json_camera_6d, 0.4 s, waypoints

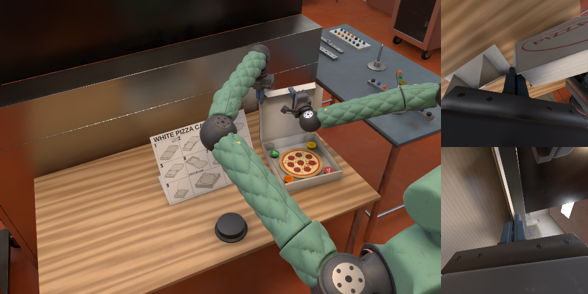R 308 -244 1625, -23 -68 69, -5 -70 -71, 2. L 173 -201 1627, 8 80 59, 93 15 -34, 2. Base. Camera 2023, -6 -75 -65
{"right": {"position": [0.308, -0.244, 1.625], "rotation": [-0.971, 0.200, -0.131, -0.049, -0.703, -0.709], "gripper": 0.002}, "left": {"position": [0.173, -0.201, 1.627], "rotation": [0.358, -0.575, 0.736, 0.930, 0.149, -0.336], "gripper": 0.002}, "base": [0.000, 0.000, 0.000]}

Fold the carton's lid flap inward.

{"right": {"position": [0.308, -0.249, 1.624], "rotation": [-0.971, 0.196, -0.135, -0.093, -0.834, -0.544], "gripper": 0.000}, "left": {"position": [0.174, -0.201, 1.629], "rotation": [0.358, -0.572, 0.738, 0.930, 0.149, -0.336], "gripper": 0.001}, "base": [0.000, 0.000, 0.000]}
